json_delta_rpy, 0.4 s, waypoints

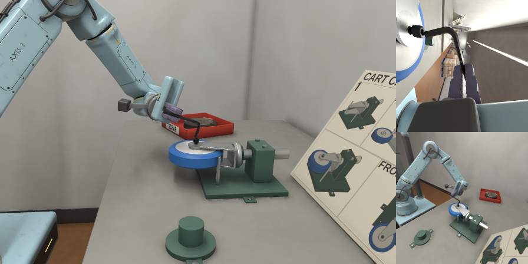R 457 161 155, 28 -96 1, 34 11 94, 6. Base. Camera 405 -492 305, 15 95 -27, 99 -15 4

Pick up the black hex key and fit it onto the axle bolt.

{"arm": {"position": {"x": 2.6, "y": 0.5, "z": -6.3}, "rotation": {"roll": 0.1, "pitch": -0.3, "yaw": 0.0}, "grip": 0.00}, "base": {"forward": -0.1, "left": 0.0, "turn_left": 0.0}}
